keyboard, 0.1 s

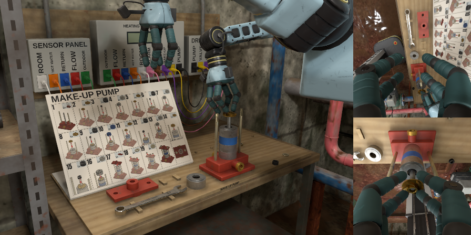R 153 249 947, 18 95 -26, 82 0 57, 14, tips 18 -15 131, 19 15 131, -19 14 130, -19 -14 130. L -47 82 760, 0 100 0, -46 0 89, 29, tips 19 23 131, 19 -23 131, -19 -23 131, -19 23 131. Base. Camera 464, 0 28 96, 100 0 0

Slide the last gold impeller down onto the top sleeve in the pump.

R> f3 k1 l1
